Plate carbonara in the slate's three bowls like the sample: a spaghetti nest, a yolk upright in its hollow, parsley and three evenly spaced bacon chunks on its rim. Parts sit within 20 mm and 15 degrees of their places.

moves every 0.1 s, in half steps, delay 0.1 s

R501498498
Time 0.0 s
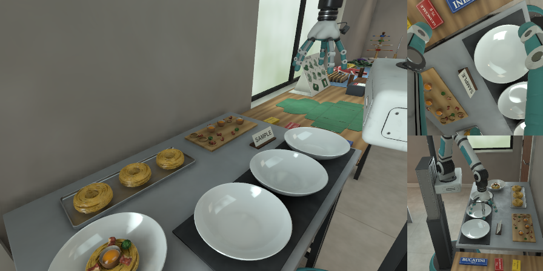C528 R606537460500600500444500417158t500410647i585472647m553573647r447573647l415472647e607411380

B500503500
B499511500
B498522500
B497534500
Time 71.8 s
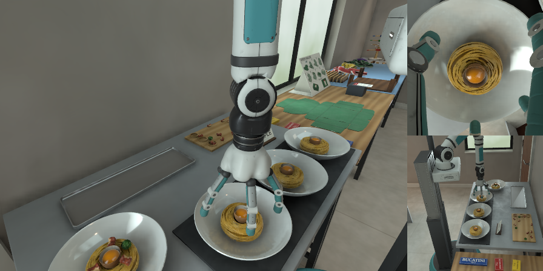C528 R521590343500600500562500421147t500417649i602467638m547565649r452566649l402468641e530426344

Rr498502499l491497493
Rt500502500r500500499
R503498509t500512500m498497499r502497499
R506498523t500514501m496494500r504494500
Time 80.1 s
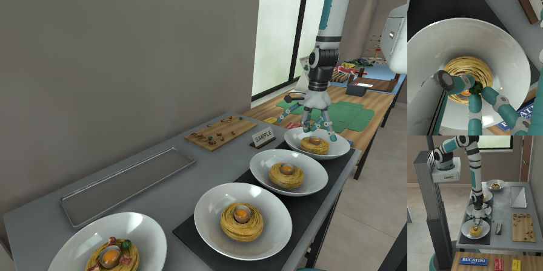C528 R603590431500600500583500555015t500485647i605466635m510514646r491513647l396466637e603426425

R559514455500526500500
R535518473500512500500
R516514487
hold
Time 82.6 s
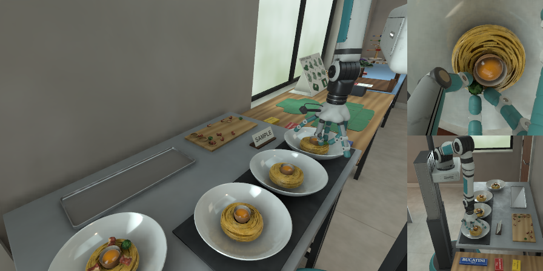C528 R611599425500600499590500544023t500481647i606466634m512517647r489516647l396466637e611434429

R501486498l493498494
R501464498i503499498
R491454510l497499497
R470464533500498500500i503499498
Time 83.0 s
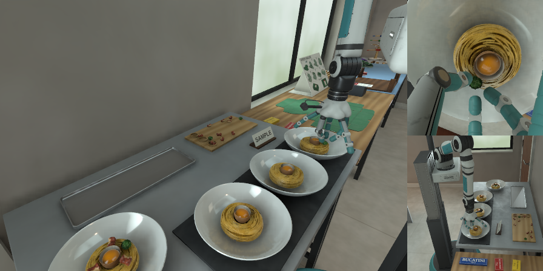C528 R611593426500600500590500544024t500480647i611464631m512516646r488516647l389464630e611429426

R451480559500496500500i502499498
R437490578500492500500
R429494587500490500500
R429496587500488500500
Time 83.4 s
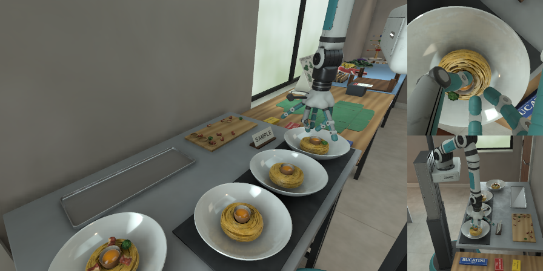C528 R600590439500600499588500548024t500480647i612464629m512516646r488516647l388464629e603427425

R429498587502488501500
R430500586502488501500
R430500586502486501500
R429498587500486500500
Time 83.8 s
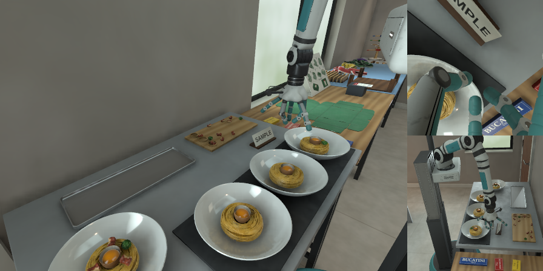C528 R583590460500600500582500557024t500480647i613463629m512516646r488516647l388464629e590432426

R429498587500488500500
R430498586502488501500
R430498586502488501500
R430498586502488501500
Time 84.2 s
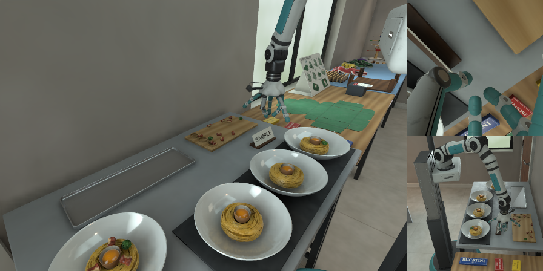C528 R568590479501600499577500564024t500480647i613463629m512516646r488516647l388464629e583441428

R430498586502488501500
R434500583502488501500
R437504578502490501500
R443508570502492501500
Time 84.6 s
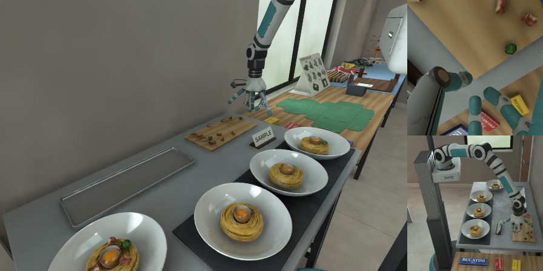C528 R553591497501600499571500570024t500480647i613463629m512516646r488516647l388464629e578456429

R456512555
R471518536502498501500
R485516519
R493508507
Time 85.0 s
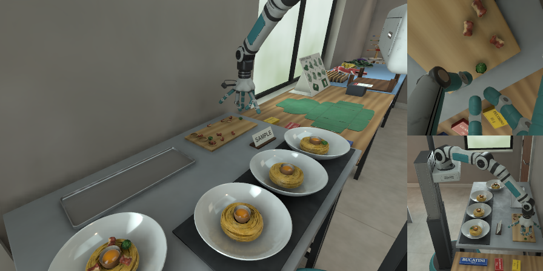C528 R546595506500600499569500572024t500480647i613463629m512516646r488516647l388464629e576471430

hold
hold
hold
R502524501t500498499m501502500r499501499
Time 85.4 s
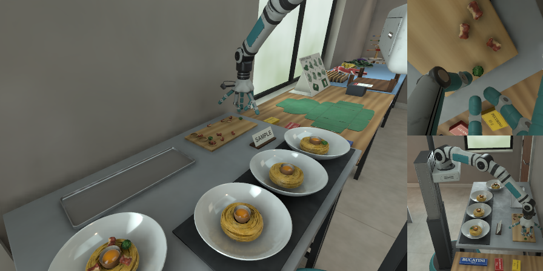C528 R546595506500600500569500572024t500480647i613463629m512516646r488516647l388464629e576472430

R501550506
R503554502r499501500
R502536501
R501524498
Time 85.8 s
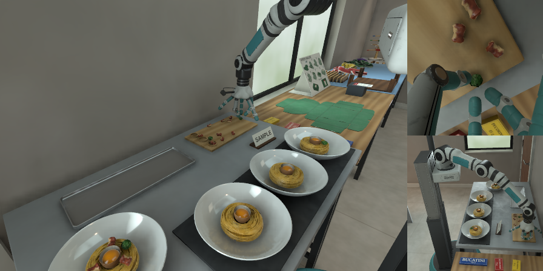C528 R546605507500600500569500572027t500478646i613463629m513518646r487517647l388464629e577485428

R499516497
R499506497
hold
hold
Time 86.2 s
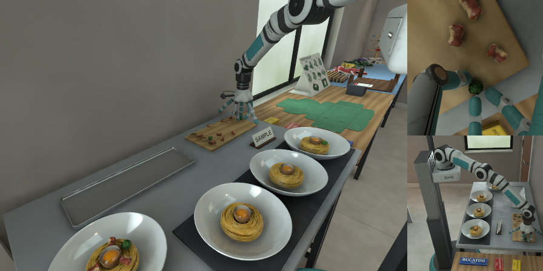C528 R546608507500600500569500572027t500478646i613463629m513518647r487518647l388464629e577489427

Rt500501501m499499500r501498500
Rt500504501m497496500r503496500
Rr503496500
Rt500506500m497496500r503496500
Rt500506500m497496500r503495500
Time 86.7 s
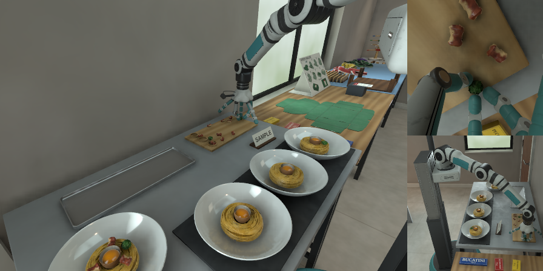C528 R546607507500600500569500572019t500482647i613463629m510514647r490514647l388464629e577489427

Rt500506500m497496500r503495500
Rt500502499m499498499r501498499
Rt500503497i498501502m499498498r502498497l503501502
R502496497i497501503r502498497l504501504
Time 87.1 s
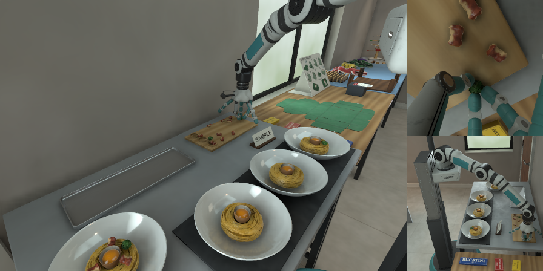C528 R546607507500600500569500572016t500484648i613463629m510513647r491513647l388464630e577489427

R501474498l504501504
R502452497i496501504l504501503
R503438485i495501504r501498499l502501501
R506438470
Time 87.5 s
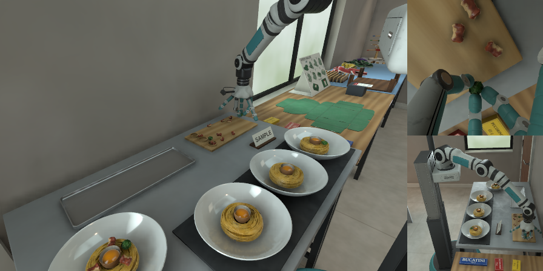C528 R546600506500600500569500572016t500484646i609465633m510513647r491513647l393465634e576476429

R509446451t500502499i498501501l501500501
R514460430498502499500i499501501
R517472410498504499500
R520482395499504502500
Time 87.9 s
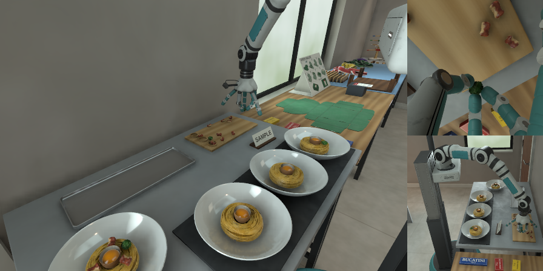C528 R548591496500600500570500571016t500484647i606466635m510513646r491513647l393465635e575459429

R522492385499504502500
R524496379498506499500
R523498376498506499500
R522498378498504499500
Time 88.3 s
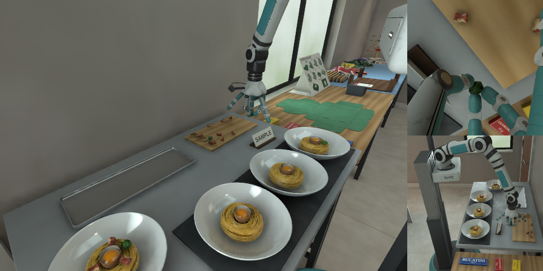C528 R553590472500600500573500569016t500484647i605466636m510513646r491513647l394465635e574441424

R522500378498504499500
R524500379498506499500
R524498379500506500500
R524498379500506500500
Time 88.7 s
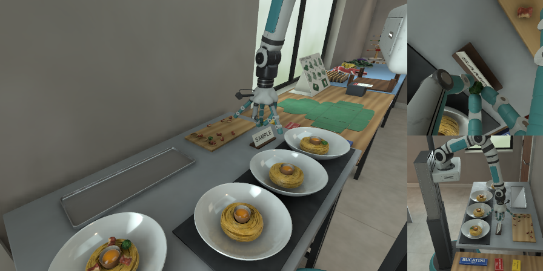C528 R557590446500600500575500566016t500484647i605466636m510513646r491513647l394465635e572431419

R524498379
R524500379498504499500
R524500379497506501500
R524500379500506500500
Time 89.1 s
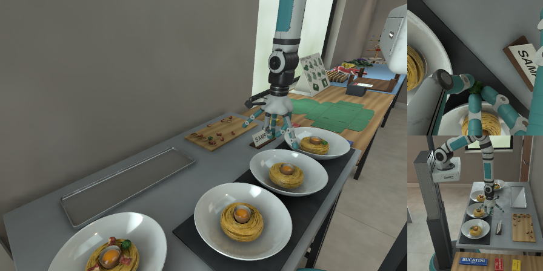C528 R563590417500600500578500563016t500484647i605466636m510513646r491513647l394465635e566426412

R524498379500504500500
R524500381500504500500
R524504386497504501500
R522508396497504501500
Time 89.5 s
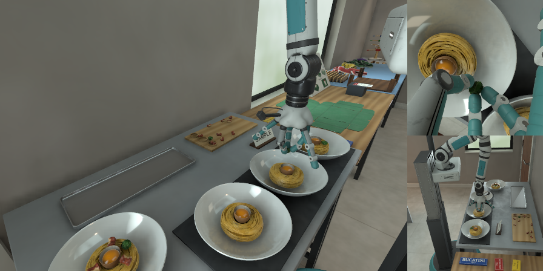C528 R567590392500600500580500560016t500484647i605466636m510513646r491513647l394465635e555427406

R516514422
R512516450
R507512476
hold
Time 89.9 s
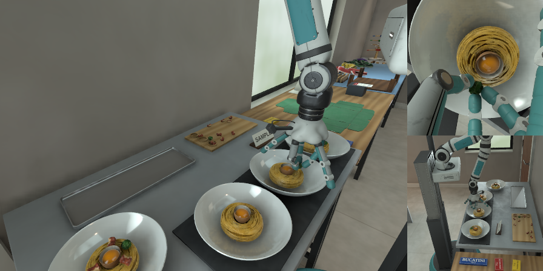C528 R569593380500600500581500559016t500484647i605466636m510513646r491513647l394465635e546434401

hold
hold
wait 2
R502500501
hold
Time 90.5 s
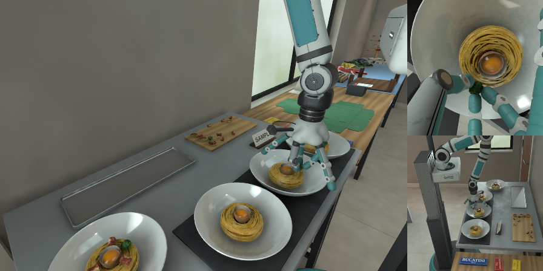C528 R569593380500600499581500559016t500484647i605466636m510513646r491513647l394465635e547434401

hold
hold
R503512502
R504526501
R503526499
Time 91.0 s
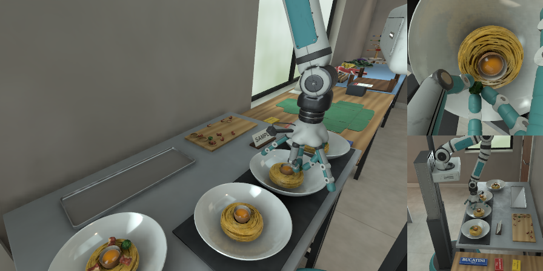C528 R570595380500600499581500559016t500484647i605466636m510513646r491513647l394465635e546435402

R503518499
R503508499
hold
hold
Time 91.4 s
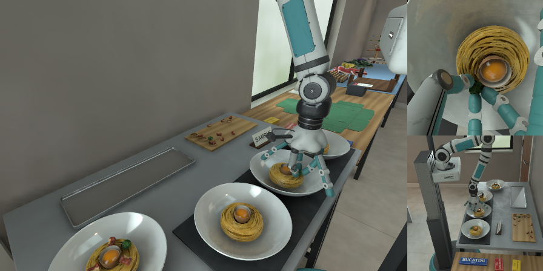C528 R570599380500600499581500559016t500484647i605466636m510513646r491513647l394465635e545440403

Rt500501500m499499500r501499500
Rt500501500m500499500r500499500
Rt500499500m500501500r500501500
Rm501501500r499501500
Rt500499500
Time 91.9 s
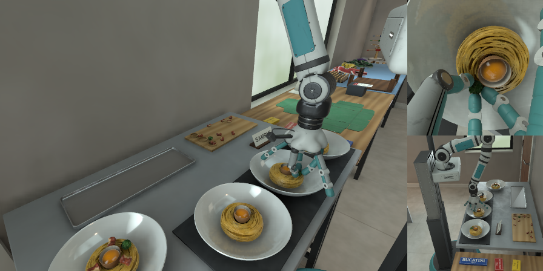C528 R570599380500600499581500559018t500483647i605466636m510514647r490513647l394465635e545440403

Rt500498500m501502500r499501500
Rt500498500m501502500r499502500
Ri501500499r499502500l499500499
Ri504499497l496499497
Rt500499500i506498495l495498495
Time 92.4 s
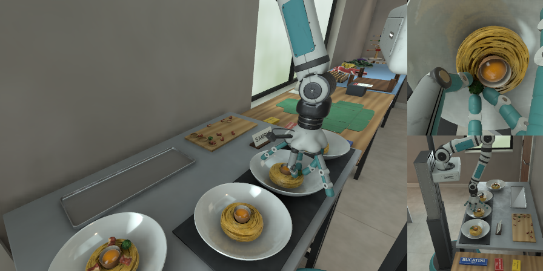C528 R570599380500600499581500559022t500481647i606466635m511516647r489515647l394465635e545440403

R503488499l495498495
R503464499i504498497l497499497
R491456513l498500498
R471464536500498500500
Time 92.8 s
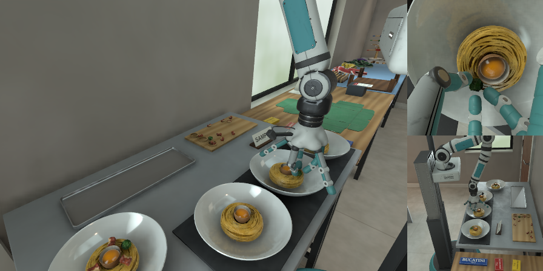C528 R569594381500600499581500559023t500480647i612464630m511516647r489516647l391464633e547433401

R449480562500492500500
R434490581500486500500i501500499l498499498
R426494588500482500500
R425496589500480500500
